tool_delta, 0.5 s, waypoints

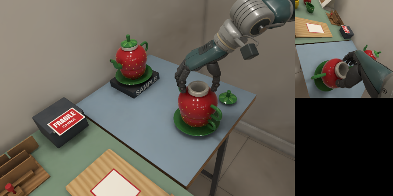R 104 415 496, 1 100 3, -99 0 11, 67, tips 15 5 124, 21 88 125, 4 87 126, -13 86 121, -27 87 109. Base. Camera 556, -6 66 75, 100 9 0

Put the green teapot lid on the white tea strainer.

R452488504498501511495t500504500i500497500m500497500r500498500l499500500 B499500500
